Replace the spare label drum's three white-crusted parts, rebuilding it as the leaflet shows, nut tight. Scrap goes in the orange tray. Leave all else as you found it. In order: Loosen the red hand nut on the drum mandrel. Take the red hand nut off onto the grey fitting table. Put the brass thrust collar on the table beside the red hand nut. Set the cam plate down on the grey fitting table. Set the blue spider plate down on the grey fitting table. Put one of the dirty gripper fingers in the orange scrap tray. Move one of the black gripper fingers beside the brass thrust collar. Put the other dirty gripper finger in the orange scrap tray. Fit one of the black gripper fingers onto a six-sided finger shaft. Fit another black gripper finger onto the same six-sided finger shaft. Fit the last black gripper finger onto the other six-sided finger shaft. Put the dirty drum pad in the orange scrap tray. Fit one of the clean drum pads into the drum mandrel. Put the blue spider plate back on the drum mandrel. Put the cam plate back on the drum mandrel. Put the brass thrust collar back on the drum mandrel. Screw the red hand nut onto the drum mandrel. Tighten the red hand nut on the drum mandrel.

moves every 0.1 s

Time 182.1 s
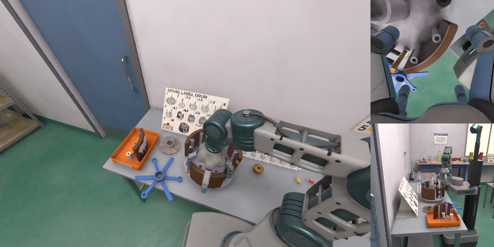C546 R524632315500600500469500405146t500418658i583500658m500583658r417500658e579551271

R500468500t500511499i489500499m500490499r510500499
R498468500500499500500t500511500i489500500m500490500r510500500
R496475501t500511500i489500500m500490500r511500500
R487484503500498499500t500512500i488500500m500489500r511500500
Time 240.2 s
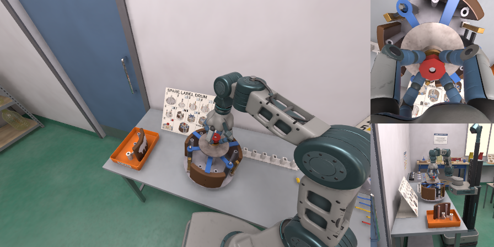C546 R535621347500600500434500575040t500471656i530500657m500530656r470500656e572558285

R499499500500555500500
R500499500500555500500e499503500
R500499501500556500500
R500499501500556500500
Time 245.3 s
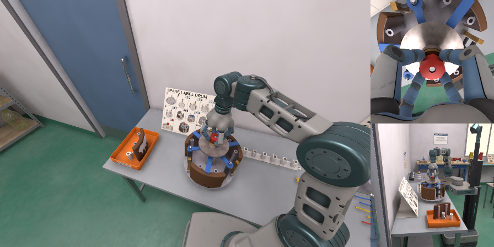C546 R535620347500600500501500400044t500469659i531500659m500532659r468500659e572556285

R500500500500504500500t500508495i485500493m500486493r513500494
R500501500500523500500t500516491i474500485m500474486r525500487
R500500500501544500500t500517492i472500485m500473486r526500487
R500499500501554500500t500519491i469500483m500470484r529500485
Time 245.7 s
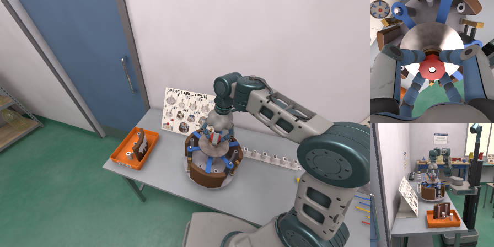C546 R535621347500600500458500409041t500470656i530500657m500530657r470500657e573556285

R500499500500556500500r529500485e498504501
R500499500500556500500
R500499500500556500500
R500499500500556500500
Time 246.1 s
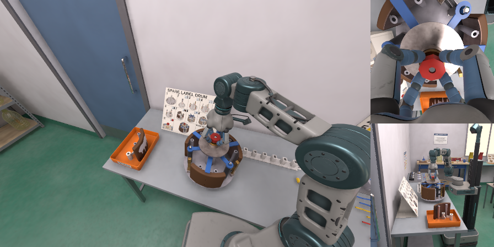C546 R535621347500600500405500470041t500470656i530500657m500530657r470500657e572557285

R500499500500556500500
R500499500500555500500
R500499500500555500500
R500499500500556500500e498503501
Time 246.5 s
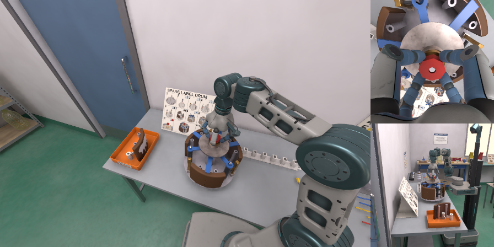C546 R535621347500600500414500550041t500470656i530500657m500530657r470500657e572557285

R500499500500556500500
R500499500500555500500
R500499500499555500500
R500499500500556500500
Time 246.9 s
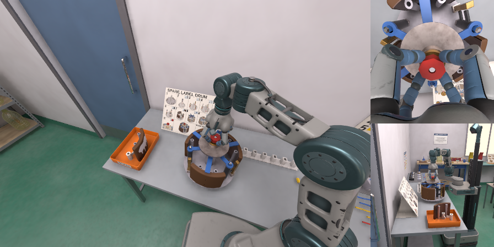C546 R535621347500600500479500598041t500470656i530500657m500530657r470500657e572558285

R500499500500556500500
R500499500500555501500
R500499500500555501500
R500499500500556500500e499503500
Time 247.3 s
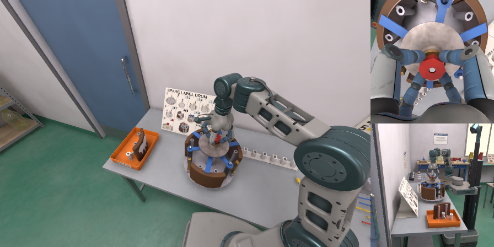C546 R535621347500600500549500587041t500470656i530500657m500530657r470500657e572558285

R500499500500556500500
R500499500500556500500
R500499500500555500500
R500499500500555500500
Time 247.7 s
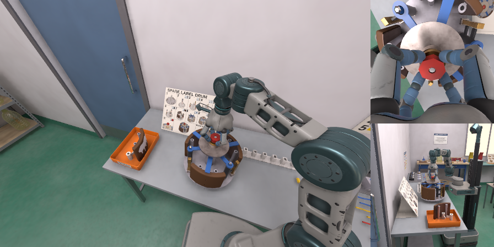C546 R535621347501600500599500512041t500470656i530500657m500530657r470500657e571559285

R500499500501556501500
R500499500501556500500
R500499500500552500500e500501499
R500499500500532500500
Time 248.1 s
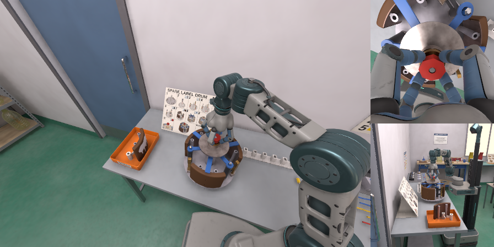C546 R535621347500600500579500439041t500470656i530500657m500530657r470500657e571560284

R500498500500512500500
hold
hold
Rt500514495i476499489m500477489r522499490
Rt500505498i492500497m500492497r508500497
